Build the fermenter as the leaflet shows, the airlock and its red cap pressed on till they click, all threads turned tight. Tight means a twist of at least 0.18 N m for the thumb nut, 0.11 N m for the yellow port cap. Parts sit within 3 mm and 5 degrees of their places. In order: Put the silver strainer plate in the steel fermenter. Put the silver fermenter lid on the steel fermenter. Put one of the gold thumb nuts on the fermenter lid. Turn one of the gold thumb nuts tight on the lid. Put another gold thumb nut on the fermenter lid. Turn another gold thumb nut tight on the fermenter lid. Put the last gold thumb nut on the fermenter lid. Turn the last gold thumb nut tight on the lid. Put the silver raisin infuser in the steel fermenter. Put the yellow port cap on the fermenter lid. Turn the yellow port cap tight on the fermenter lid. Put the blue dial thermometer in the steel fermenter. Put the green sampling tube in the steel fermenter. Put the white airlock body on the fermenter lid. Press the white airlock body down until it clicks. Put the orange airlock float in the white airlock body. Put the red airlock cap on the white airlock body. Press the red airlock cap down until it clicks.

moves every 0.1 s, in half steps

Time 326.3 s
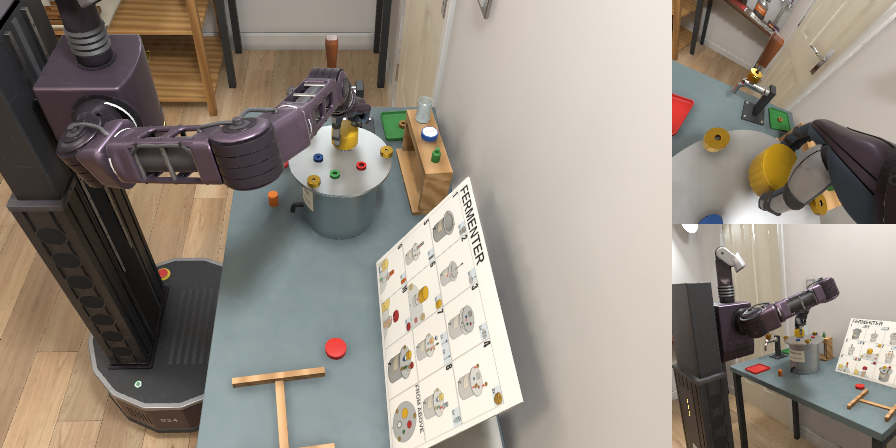C550 R505690475500600500550500587057t512504605i520573605m505574606r492533555l482533550e469632395

R498498501500504500500t500504500i500495500m500495500
R498498501500506500500t500499500i500495500m500495500
R497498504500510500500i501500500m500495500
R496498502500518500500t501505500i500499500m500498499
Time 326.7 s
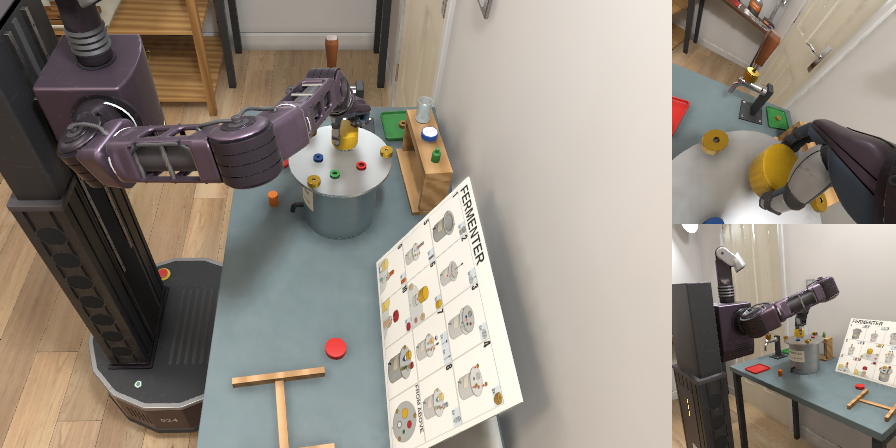C550 R505690475500600500554500584053t512504605i520570605m505569606r492533555l482533550e469631395

R498498501500530500500t501513500i500496500m500496499r499501499l500500498
R498500501500556500500t502520498i499492499m500493498r500500497e496472520
R498500501498580501500t501519498i499491499m500492498
R499500503498598501500t501519498i499490499m499490498r500500498l501500498
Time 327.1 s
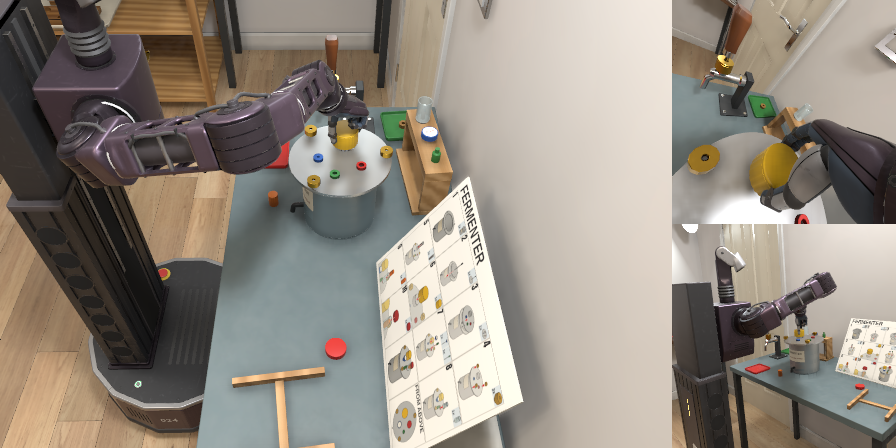C550 R505690475499600500579501562049t512508605i520570605m506570605r492533553l482533548e468626399

R499498503499608498500i499489499r500500498
R499498503499612498500r500500498l501500498
R499498503499614498500r500500498l500500498e498468601
R499498503500614500500e480448623
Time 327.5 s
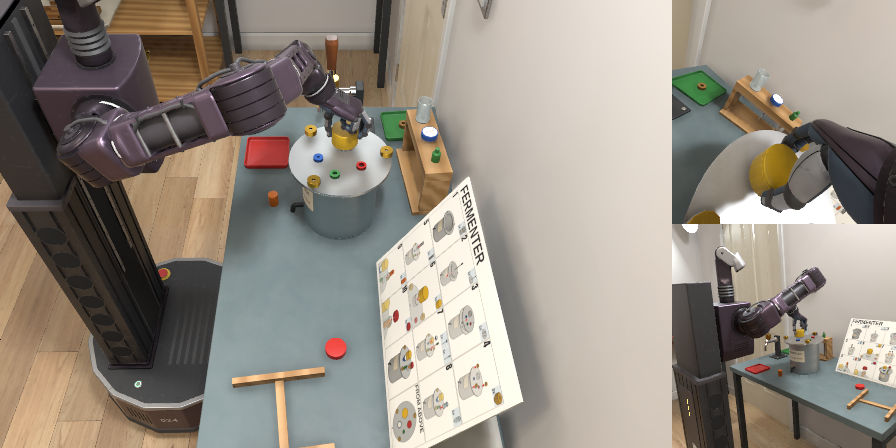C550 R505690475499600500600501493049t512507605i520569605m505569605r492533551l483533546e469621414

R498498501500616500500i499491499r500500498l500500498e473454627
R498496501499616498500e478482615
R498498501500612500500e473494613
R498498501500584500500e473494591
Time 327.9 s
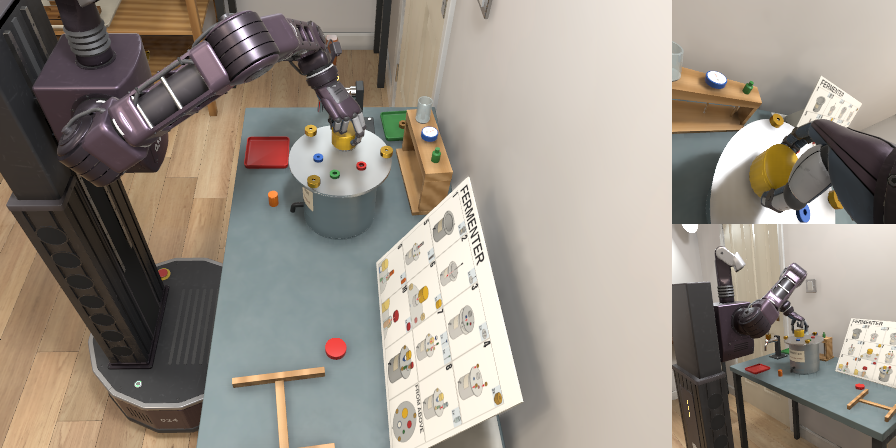C550 R505690475500600500566500425049t511507605i520569605m505568605r492533549l482533544e464615437

R499496503500542500500t503520497r499501499l500501499
hold
hold
hold
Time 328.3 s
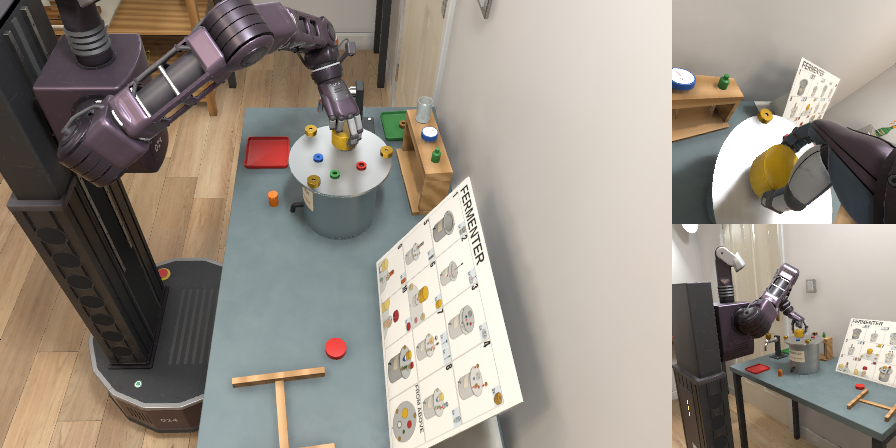C550 R505690475500600500552500414049t511507604i520569605m505569605r491534548l482534543e462615443

Rt502513499i500494500m500494499r500501500
R499498503500496500500t500503500i500499500m500499500r500501500
R499498503500492500500t500498500i500501500m500501500r500499500
R499498503500480500500t500496500i500503500m500504500r500499500e507500479
R498500501501446502500t500494500i500507500m500507500r500499501l500500501e521506439
